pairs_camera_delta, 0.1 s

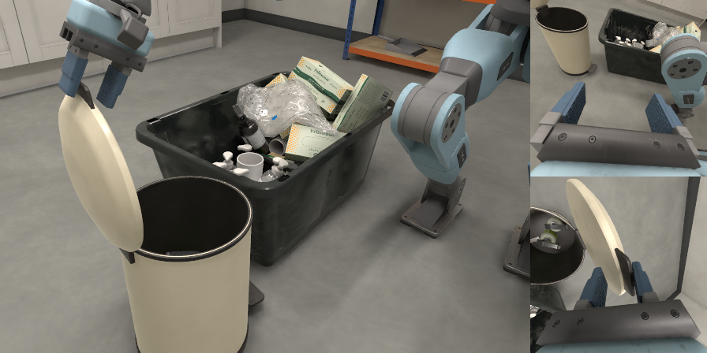R -235 -115 545, -43 88 19, -65 -16 -74, 41. L 439 -26 649, -76 2 65, 58 -43 69, 94. Camera 805, 5 -85 -53

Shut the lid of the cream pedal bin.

R: position x=+25 y=-6 z=+21 rotation rx=-1.9 ry=-1.2 rz=+1.7 grip=-1 | L: position x=+0 y=+0 z=+0
